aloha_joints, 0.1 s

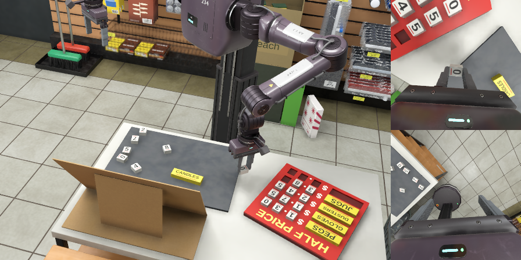R joints -39 143 53 107 -77 36 150, 462 -201 331, 0 0 -100, 0 -100 0, 110. L joints 82 100 -104 114 -69 -7 -3, 298 462 68, 0 -1 -100, 96 -27 0, 31. Torso joints 775. Base. Camera 1156 1171 1084, -52 -59 -62, -77 63 5
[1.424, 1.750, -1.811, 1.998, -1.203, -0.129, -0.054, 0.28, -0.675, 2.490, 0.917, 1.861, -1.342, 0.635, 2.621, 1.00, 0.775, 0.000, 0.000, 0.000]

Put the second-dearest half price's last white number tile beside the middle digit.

[1.437, 1.937, -1.844, 1.997, -1.186, -0.120, -0.033, 0.19, -0.674, 2.491, 0.916, 1.858, -1.343, 0.636, 2.619, 1.00, 0.774, 0.000, 0.000, 0.000]
